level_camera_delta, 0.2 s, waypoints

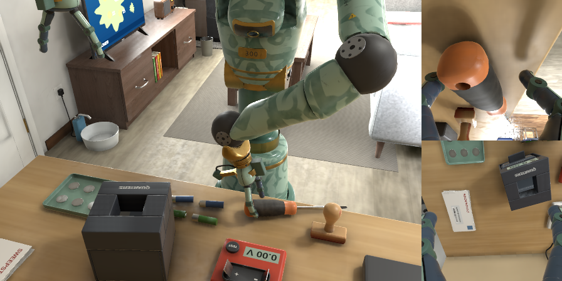R -215 206 572, 0 100 0, 95 0 -30, 83, tips 0 -50 96, 0 49 97. L 80 539 593, 33 94 -10, 30 0 95, 47, tips 0 27 96, 0 -31 96. Camera 556, -2 55 84, 100 3 0

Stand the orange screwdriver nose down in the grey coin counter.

R500500500500500500500 L505499499500495500505t500502500i500497500
